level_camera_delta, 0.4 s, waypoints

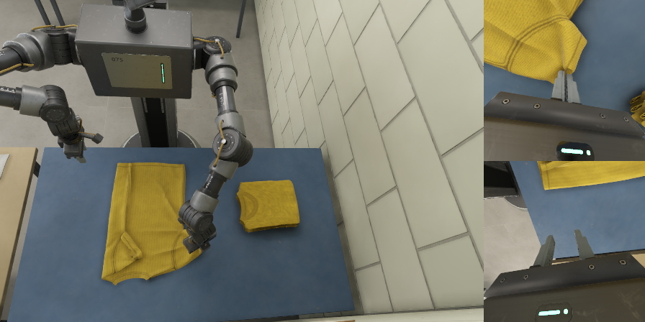R -404 1093 545, 0 100 0, 16 0 -99, 39. L 26 1241 272, 0 100 -1, 81 1 59, 2. Base. Camera 2075, 13 88 45, 99 -15 0

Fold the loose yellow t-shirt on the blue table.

R500500500 L466463500496514499498
